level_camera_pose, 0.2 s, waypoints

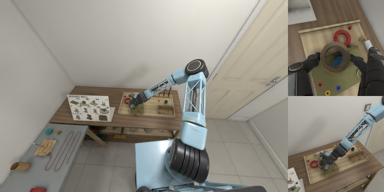R -132 900 655, -44 82 36, 43 -16 89, 82, tips 0 -57 176, 30 106 172, 0 49 178, -30 106 172. Camera 995, 0 76 64, 100 0 0
R467725414456582536543484589082t500500500i500500500m500500500r500500500

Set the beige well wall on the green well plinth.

R476728417465582545561484577067t500515499i500502499m500478497r500502499
